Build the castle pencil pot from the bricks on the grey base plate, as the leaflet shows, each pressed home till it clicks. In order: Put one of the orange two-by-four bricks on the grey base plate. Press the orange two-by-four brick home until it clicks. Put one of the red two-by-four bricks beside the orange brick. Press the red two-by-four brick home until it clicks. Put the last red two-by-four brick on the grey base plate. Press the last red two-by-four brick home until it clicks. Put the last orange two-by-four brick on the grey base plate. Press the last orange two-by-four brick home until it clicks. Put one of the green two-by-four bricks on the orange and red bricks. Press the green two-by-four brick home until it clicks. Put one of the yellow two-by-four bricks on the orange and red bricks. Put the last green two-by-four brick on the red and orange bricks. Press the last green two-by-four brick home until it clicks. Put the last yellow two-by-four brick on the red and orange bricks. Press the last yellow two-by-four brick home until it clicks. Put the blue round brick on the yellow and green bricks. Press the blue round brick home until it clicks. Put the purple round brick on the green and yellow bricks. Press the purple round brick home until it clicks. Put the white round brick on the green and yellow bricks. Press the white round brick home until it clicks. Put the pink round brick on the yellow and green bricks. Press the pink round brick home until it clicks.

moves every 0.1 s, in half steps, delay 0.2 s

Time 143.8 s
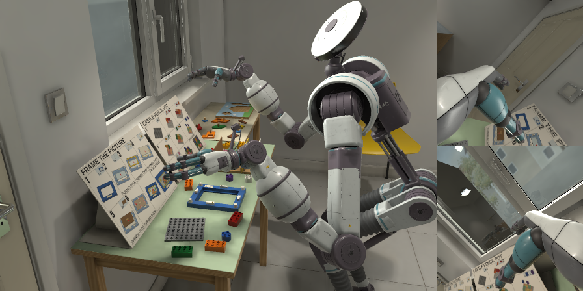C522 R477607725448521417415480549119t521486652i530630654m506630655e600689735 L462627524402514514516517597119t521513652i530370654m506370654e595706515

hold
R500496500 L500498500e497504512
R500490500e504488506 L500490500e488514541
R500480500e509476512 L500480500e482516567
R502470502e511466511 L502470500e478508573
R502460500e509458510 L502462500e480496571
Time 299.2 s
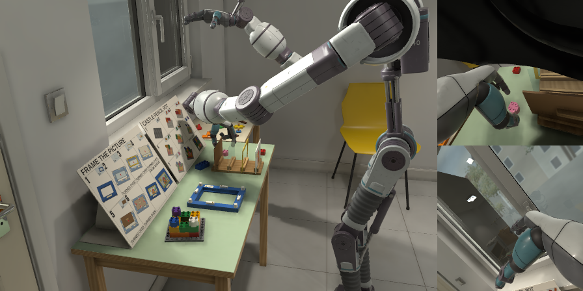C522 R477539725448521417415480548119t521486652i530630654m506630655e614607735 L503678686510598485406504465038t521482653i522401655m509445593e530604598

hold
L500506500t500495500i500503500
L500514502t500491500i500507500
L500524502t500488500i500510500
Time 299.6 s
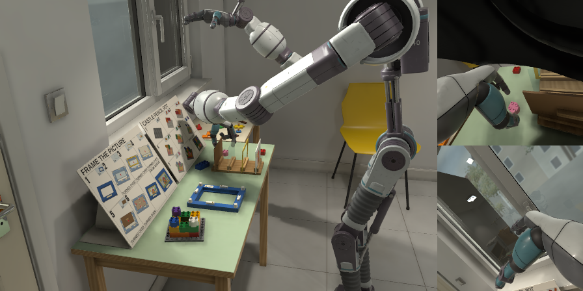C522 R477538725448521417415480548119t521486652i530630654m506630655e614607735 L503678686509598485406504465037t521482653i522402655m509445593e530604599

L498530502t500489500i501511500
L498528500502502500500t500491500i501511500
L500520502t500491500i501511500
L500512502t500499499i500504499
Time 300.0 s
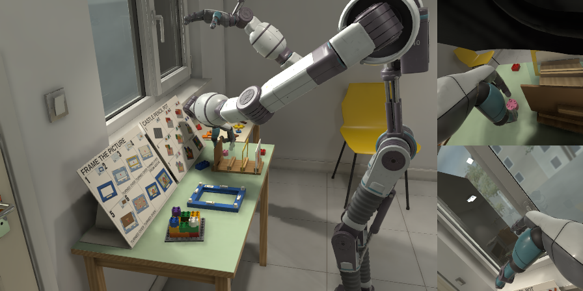C522 R477539725448521417415480548119t521486652i530630654m506630655e614607735 L503684686510598486406504466018t521468653i523414655m509445593e531604602

Lt501495498i501507498m500500497
Lt501490497i502511497m500501496
Lt501488497i502511497
Li502511497m500500496
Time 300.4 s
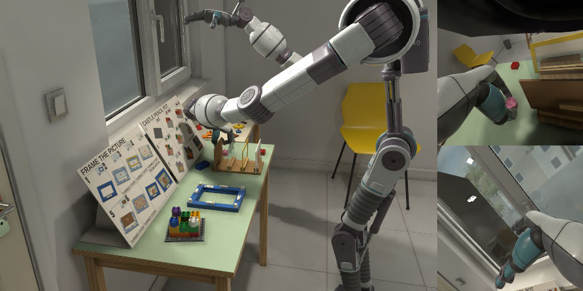C522 R477539725448521417415480548119t521486652i530630654m506630655e614607735 L503685687510599486406504466014t522466652i523419654m509446590e532604603

Lt501488497i501511497m500500496
Lm500500496
Lm500500496
hold
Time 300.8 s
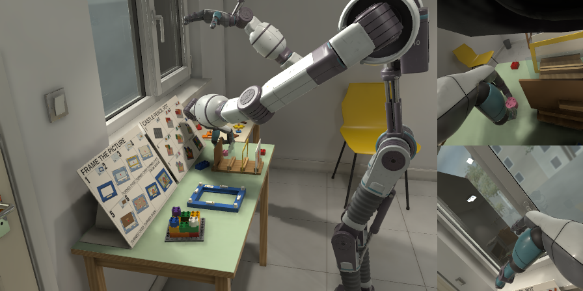C522 R477539725448521417415480548119t521486652i530630654m506630655e614607735 L503685687510599486406504466013t522466652i523419654m509446586e532604603

Lm500500496
L498488502500498500500
L494468504500494500500m500500497
L486440509500480500500
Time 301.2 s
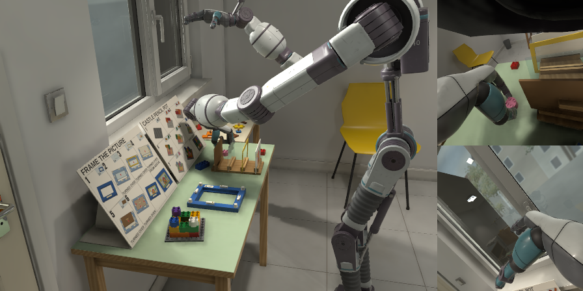C522 R477539725448521417415480548119t521486652i530630654m506630655e614607735 L503684687510599486406504466013t522466652i523419654m509446581e532604602

L477416515500462500500m500499498
L475398511500448500500
L480390503500442500500e481502413
L489388491500440498500
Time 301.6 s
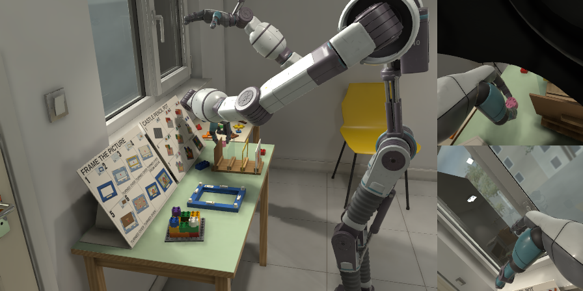C522 R477538725448521417415480548119t521486652i530630654m506630655e614607735 L499668690512599488417503445013t522466652i523419654m509445579e528604593

L497384480502440498500
L498394458502440498500
L492414426502440498500
L488446396502440498500
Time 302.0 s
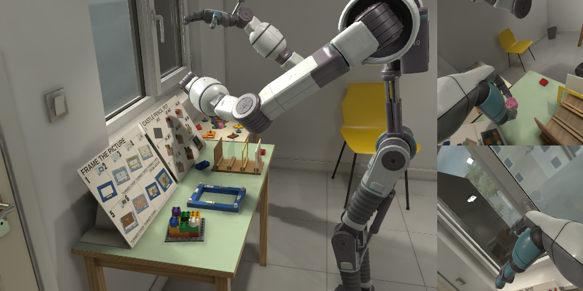C522 R477539725448521417415480548119t521486652i530630654m506630655e614607735 L497645686515599494447503415013t522466652i523419654m509445579e526605572

L485476379502440498500
L485496371500440498500
L485504369500440500500
L485504371500440500500
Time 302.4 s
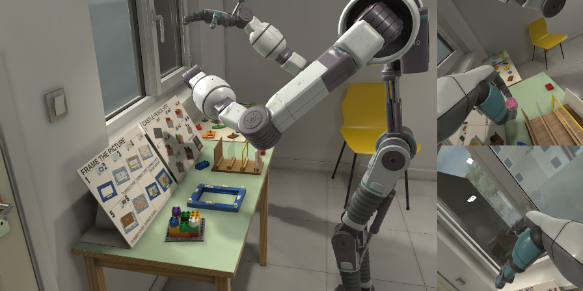C522 R477539725448521417415480548119t521486652i530630654m506630655e614607735 L494638663517599502487504401013t522466652i523419654m509445579e531608541

L485504371500442500500
L485504373500442500500
L485504373500442500500
L485502373500442500500
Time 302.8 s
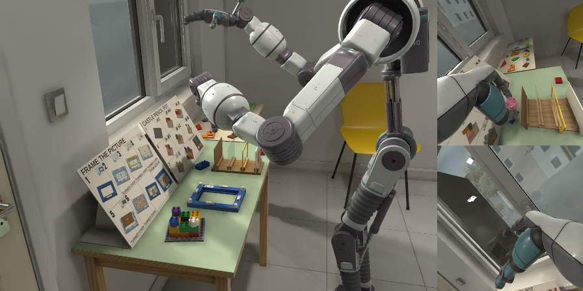C522 R477538725448521417415480548119t521486652i530630654m506630655e614607735 L489638637515599509529504405013t522466652i523419654m509445579e543605511

L487500373500442500500
L487498377500442500500
L487496379498442500500
L486496383498444500500e564452424
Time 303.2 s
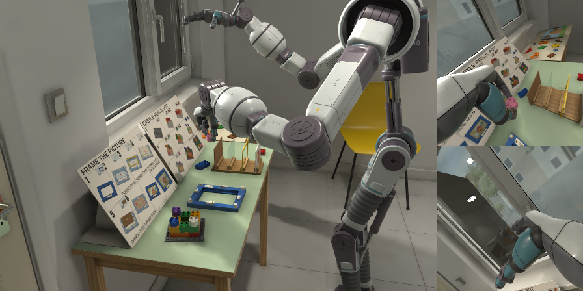C522 R477538725448521417415480548119t521486652i530630654m506630655e614607735 L485638611510598515566505425013t522466652i523419654m509445579e557596486

L486496385498446500500e560452433
L488498386498446500500e557452441
L488496388498446500500e566486458
L486496387498446500500e575518476
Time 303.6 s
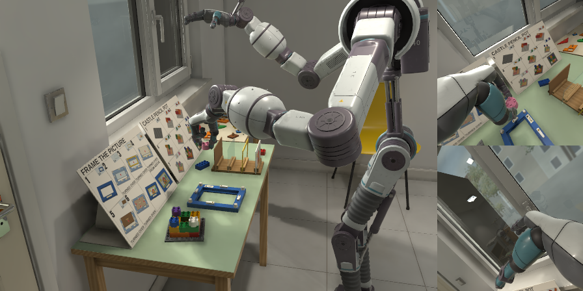C522 R477539725448521417415481548119t521486652i530630654m506630655e614607735 L482637587504598518590504456013t522466652i523419654m509445579e570585471

L488500380498444500500e577534486
L485498377496442500500
L487504375496440500500
L485512379496440500500
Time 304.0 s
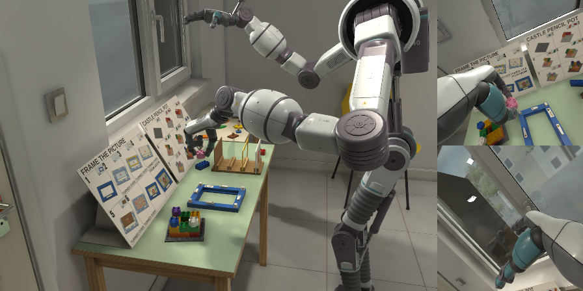C522 R477539725448521417415481548119t521486652i530630654m506630655e614607735 L477636560496598518600504500013t522466652i523419654m509445579e585589467

L488542394496440498500
L491576414498440498500
L495602446498438500500e521582555
L499614476496440500500
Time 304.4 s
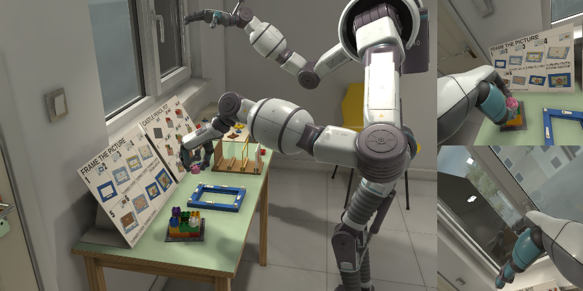C522 R477538725448521417415480548119t521486652i530630654m506630655e614607735 L474643541490598516593504536013t521466652i523419654m509445579e596601470

L500610496496448500500
L502602504496460498500
L502576506498476498500e500546546
L502548504
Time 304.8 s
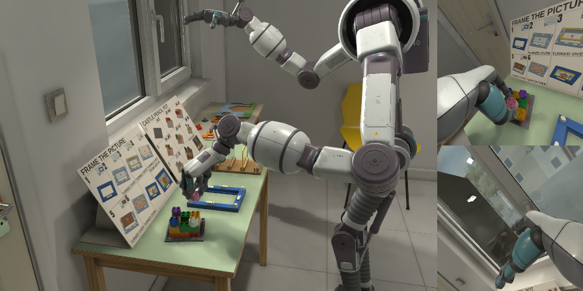C522 R477539725448521417415481548119t521486652i530630654m506630655e614607735 L474664537485598511574504567013t521466652i523419654m509445579e598618484

L500524502
hold
L500504502
hold
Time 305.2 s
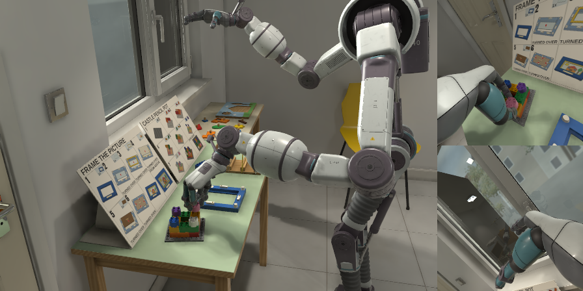C522 R477539725448521417415480548119t521486652i530630654m506630655e614607735 L474671538485598510572504570013t521466652i523419654m509445579e598620487

hold
hold
L500504498
L498508498500498500500
L498512498
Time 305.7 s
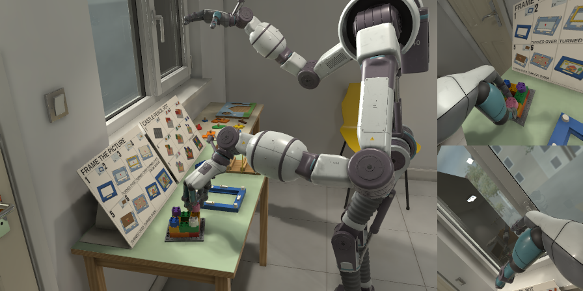C522 R477538725448521417415480548119t521486652i530630654m506630655e614607735 L474671538486598509572504570013t521466652i523419654m509445579e598621487

L500512500
L500510500
L500508500
L500508500
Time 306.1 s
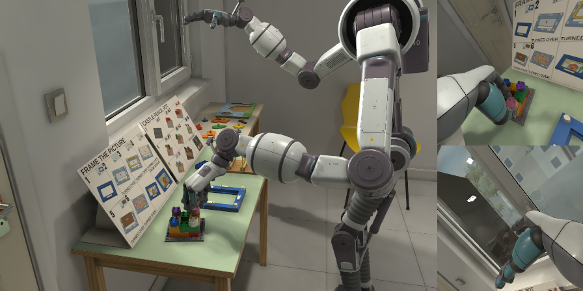C522 R477539725448521417415480548119t521486652i530630654m506630655e614607735 L474673538486599509571504570013t521466652i523419654m509445579e598622488

Lt502488498m500499500
L502506500
L500506500
hold
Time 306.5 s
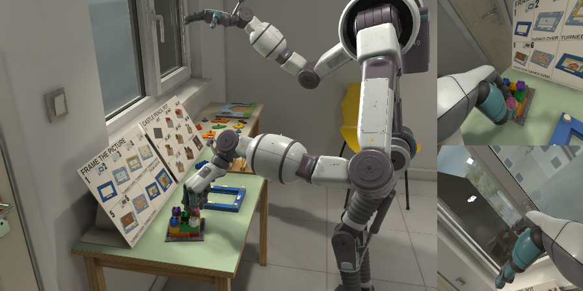C522 R477539725448521417415480548119t521486652i530630654m506630655e614607735 L474674538485598509571504570013t522466652i523419654m509444579e599622488

hold
L500504500t501491498i501508498
L500500500t500497499i500503499
Lt500501500i500499500
L500496500
L500486502t500501500
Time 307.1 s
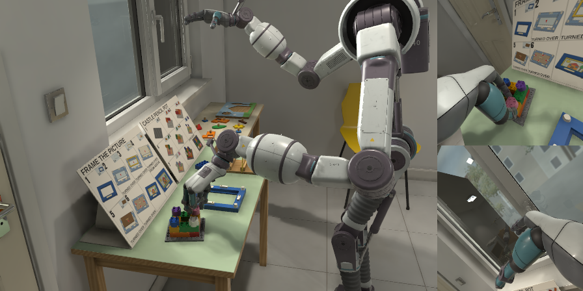C522 R477539725448521417415481548119t521486652i530630654m506630655e614607735 L474674538485599509571504570015t522467653i523418654m509444579e599622488

L500474502t500501500i500499500
L502466502t500503500i499497500
L504466504502500498500t500506500i499494500m500501504e493488488
L515478513508502492500m500500507
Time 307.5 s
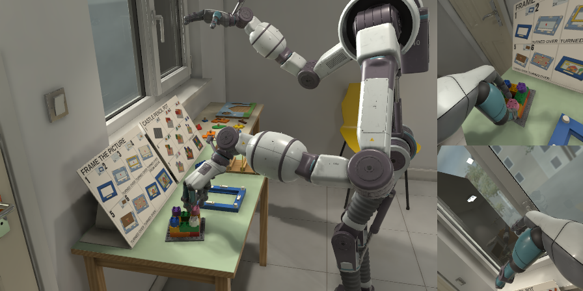C522 R477538725448521417415480548119t521486652i530630654m506630655e614607735 L474669538485598509571504570018t521468653i523416654m509444579e598621488

L523492523511504487500m500500507
L523502523511504487500i500498500m500500508
L517506517510502491500m499501506
L509512510m499501506
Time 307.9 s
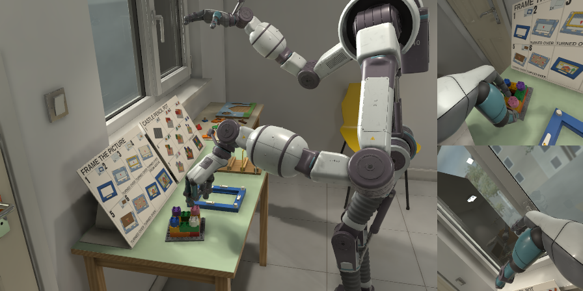C522 R477539725448521417415480548119t521486652i530630654m506630655e614607735 L478667542492598516572495569025t521474653i522411654m509445587e598620487

L502520504m500500502
L500524500m500500502
L500526498
L502532500
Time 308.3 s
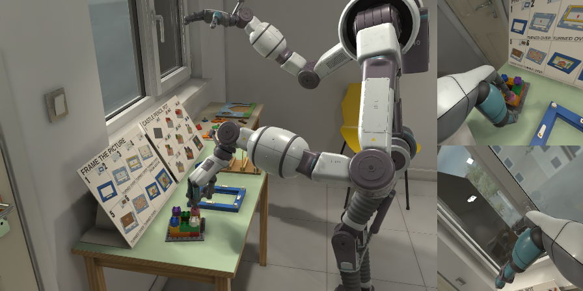C522 R477538725448521417415480548119t521486652i530630654m506630655e614607735 L479669543494598518572492569025t521474653i522411654m509445592e599621488

L502534500i499499501
L502534502i499497502
L502530502
L504512502e496496496
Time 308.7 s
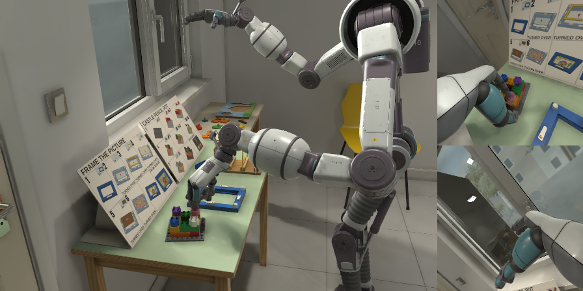C522 R478539725448521417415480548119t521486652i530630654m506630655e614607735 L479670543491598516573495569024t521474653i522413654m508446592e600622488

L504494502i499495502e493492490
L500478502i499495501e490490493
L498466500
L498468500i500500499
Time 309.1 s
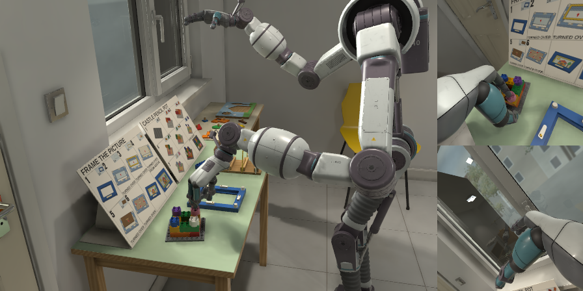C522 R477540725448521417415481548119t521486652i530630654m506630655e614607735 L480669543494598517573493568026t521474653i522409656m508446593e599621487

L504490500i500502499
hold
Li500501500
hold
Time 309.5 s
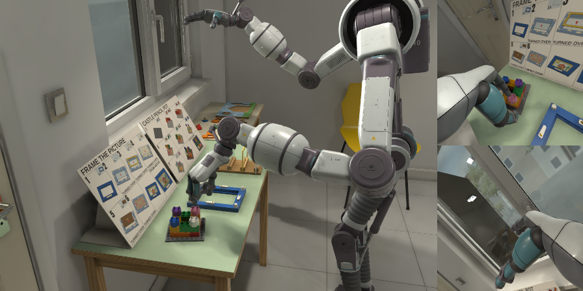C522 R478538725448521417415480548119t521486652i530630654m506630655e614607735 L480665543494598518572492569026t521474653i522409655m508445593e598620486

hold
hold
hold
L500502498
hold
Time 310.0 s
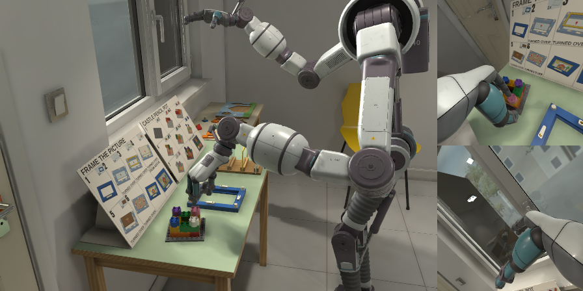C522 R477538725448521417415480548119t521486652i530630654m506630655e614607735 L479665543494598518572492568026t521474653i522410655m508445593e598620486

hold
hold
L502480502t500504501i499497500
L504460506t500507501i499493500
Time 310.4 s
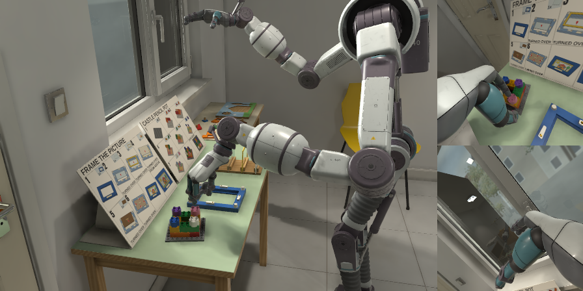C522 R477538725448521417415480548119t521486652i530630654m506630655e614607735 L479665543494598518572492568026t521474653i522410655m508445593e598620486

L522440529492498504500t500510501i499490500
L543432554482498509500t500510500i500490500e484500503
L560430575479496511500e479506511
L564436581477496511500e469510522
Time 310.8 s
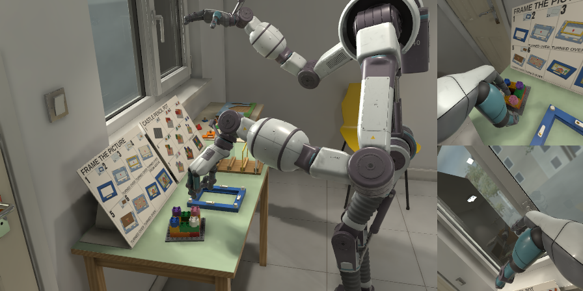C522 R477538725448521417415480548119t521486652i530630654m506630655e614607735 L484654548490599513572498569040t521483654i521400655m508445593e596619486

L565438585477496511500e462518532
L564442581479498511500e454518539
L552456565482498509500
L535468546488498505500e487536551
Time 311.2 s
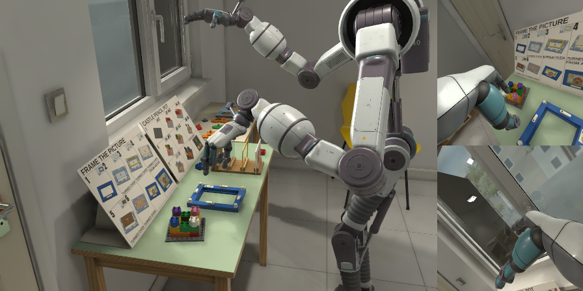C522 R477538725448521417415480548119t521486652i530630654m506630655e614607735 L495642561481598499570514570045t521487653i522397655m508445593e590622492

L526476537490498503500e527570585
L526480533492500502500e554586609
L523486527492500502500e549570593
L515488521494500504500e532544566
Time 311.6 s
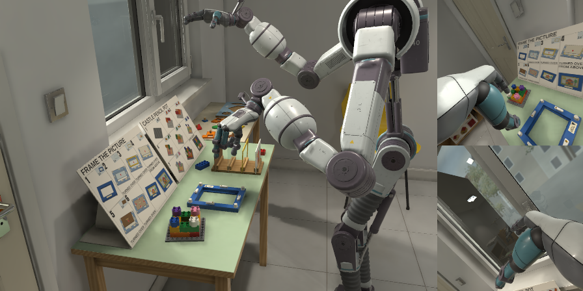C522 R477538725448521417415480548119t521486652i530630654m506630655e614607735 L503635570477597491568523569045t521487653i522397655m508445593e593634507

L507494512e520526543
L502498504e515516527
L500500500498498500500e507506514
L502500500e502502506
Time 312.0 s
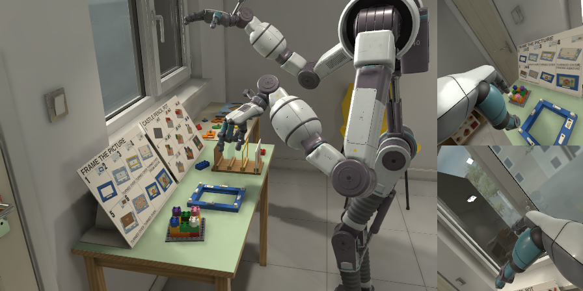C522 R477539725448521417415481548119t521486652i530630654m506630655e614607735 L505633574475596488568527569045t521487653i522397655m508445593e599641517

hold
hold
hold
hold
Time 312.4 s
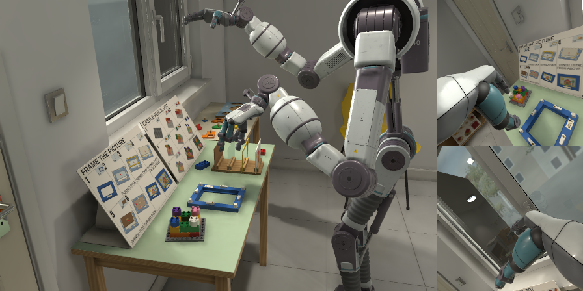C522 R477539725448521417415481548119t521486652i530630654m506630655e614607735 L506633574475596487567527569045t521487653i522397655m508445593e599641518

hold
hold
hold
hold
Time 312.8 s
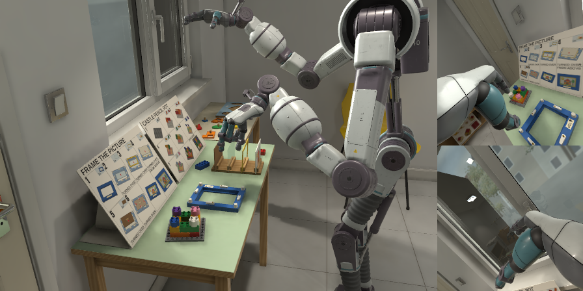C522 R477539725448521417415480548119t521486652i530630654m506630655e614607735 L506633574475596487567527569045t521487653i522397655m508445593e599641518

hold
hold
hold
hold
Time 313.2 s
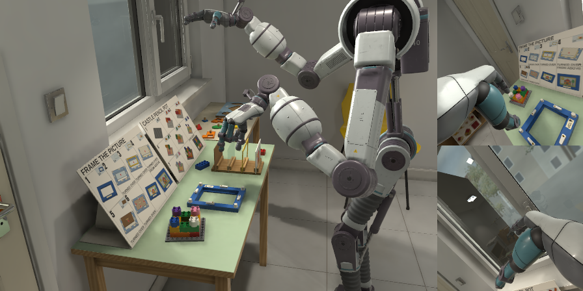C522 R477539725448521417415480548119t521486652i530630654m506630655e614607735 L506633574475596487567527569045t521487653i522397655m508445593e599641518

hold
hold
hold
hold
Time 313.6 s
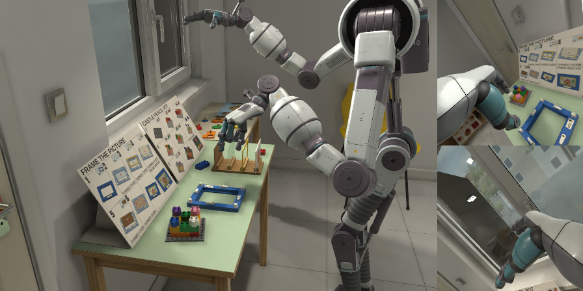C522 R477538725448521417415480548119t521486652i530630654m506630655e614607735 L506633574475596487567527569045t521487653i522397655m508445593e599641518

done
